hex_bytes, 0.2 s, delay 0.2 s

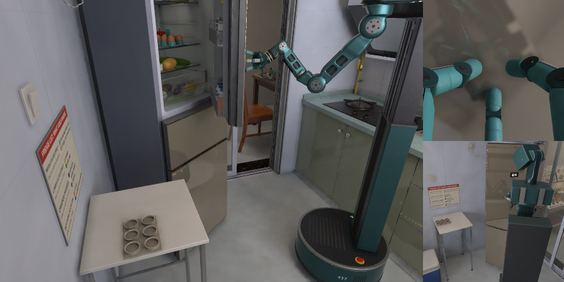R 142 214 1423, -92 -5 -40, 19 -93 -33, 30, tips 0 -23 152, 21 12 153, -21 12 152. Base. Camera 1529, -1 42 91, 100 2 0

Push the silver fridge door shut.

7A18589F282C6458D6C98800800800800800800800800800800800800
